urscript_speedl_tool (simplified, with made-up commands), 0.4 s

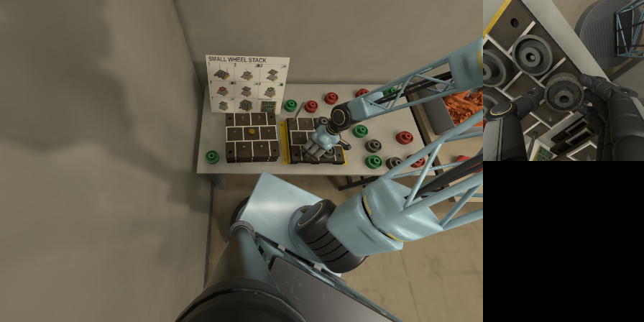R 363 754 330, -1 100 -2, -71 -2 -71, 69, tips 0 -46 176, 30 35 178, 0 47 178, -30 36 178. Base. Camera 868, 0 94 33, 100 0 0

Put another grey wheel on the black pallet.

speedl(in_tool([0.000, -0.001, 0.064, 0.00, 0.00, 0.00]), a=5)
rq_move(164)
set_thumb([0.000, 0.000, 0.000])
set_index([0.000, 0.000, 0.000])
set_middle([0.000, 0.000, 0.000])
set_ring([0.000, 0.000, 0.000])
set_base([0.000, 0.000, 0.000])
